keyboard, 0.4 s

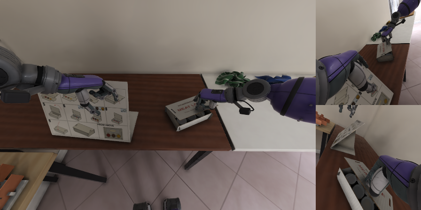R 195 406 322, -24 97 6, -80 -24 55, 0, tips 21 44 80, 17 48 124, 6 43 75, -10 40 67. L -175 274 231, 20 98 -4, -65 11 -76, 38, tips 15 -10 124, 15 -83 125, 6 -43 74, -10 -40 66. Base. Head -5 50. Camera 1331, 0 77 64, 100 0 0

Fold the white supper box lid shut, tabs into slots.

R> d4 f31 s7 i1 q1 j2
